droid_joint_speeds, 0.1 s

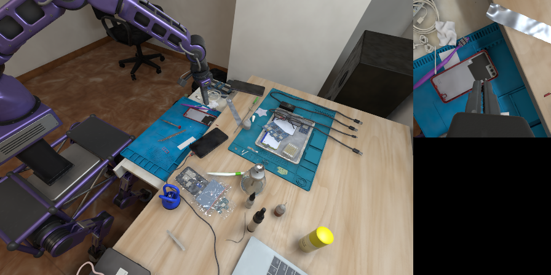R joints 41 57 -10 69 16 46 -26, 490 -477 797, 16 -10 -98, -51 -86 0, 2. Torso joints 56. Camera -82 -803 1343, 56 31 -77, 51 -86 3

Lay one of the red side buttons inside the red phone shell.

[-0.34, 0.25, -0.20, 0.15, 0.14, -0.35, 0.81, 1.00, 0.000]
